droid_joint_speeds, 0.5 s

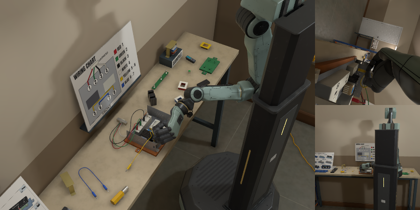R joints -66 -21 125 45 -42 -118, 183 449 75, 50 77 -40, -82 57 6, 0, tips 22 48 130, 25 63 132, 8 52 89, -13 48 80. Torso joints 660. Base. Camera -658 1197 1472, 50 -47 -73, -68 -74 0

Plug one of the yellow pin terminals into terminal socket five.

[0.00, 0.00, -0.07, 0.06, 0.05, -0.08, 1.00, 0.001, 0.007, -0.008, 0.003, -0.017, -0.008, 0.000, 0.000, -0.015, 0.000, 0.000, -0.011, 0.000, 0.000, 0.000, 0.000]
